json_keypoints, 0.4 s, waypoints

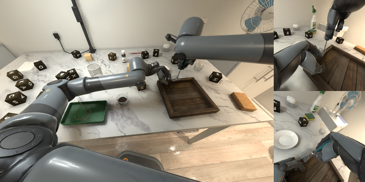R 616 -140 133, -1 2 -100, 75 -66 -2, 1, tips 24 36 122, 25 62 125, 6 46 119, -14 43 56. L 561 -73 65, -14 -71 -69, -98 22 -3, 34, tips 17 -22 124, 26 -72 125, 6 -72 124, -15 -72 121. Base. Head 13 50. Camera 123 17 441, 63 14 -76, 22 -98 0
{"right": {"points": [617.1, -141.7, 253.1, 607.8, -132.6, 133.4, 623.8, -146.5, 132.9], "thumb": [24.5, 36.0, 121.8], "index": [24.8, 61.7, 125.4], "middle": [5.6, 45.5, 118.7], "ring": [-13.6, 43.2, 56.2]}, "left": {"points": [577.7, 11.9, 148.0, 534.6, -67.6, 64.6, 587.4, -79.4, 66.2], "thumb": [16.7, -21.6, 123.5], "index": [25.8, -72.2, 124.5], "middle": [5.6, -72.1, 124.5], "ring": [-14.9, -72.4, 120.9]}, "base": [0.0, 0.0, 0.000], "head": [0.219, 0.866]}

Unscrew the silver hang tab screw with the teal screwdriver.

{"right": {"points": [622.4, -137.9, 251.1, 619.8, -127.7, 131.1, 623.5, -148.8, 131.2], "thumb": [22.7, 51.0, 116.2], "index": [22.8, 44.1, 118.6], "middle": [5.6, 46.8, 119.5], "ring": [-13.5, 43.2, 56.2]}, "left": {"points": [581.3, 11.2, 135.6, 535.5, -68.5, 53.8, 588.5, -80.2, 53.5], "thumb": [17.0, -20.9, 123.7], "index": [26.0, -72.1, 124.5], "middle": [5.6, -72.8, 124.5], "ring": [-14.9, -76.1, 121.8]}, "base": [0.0, 0.2, 0.000], "head": [0.213, 0.866]}
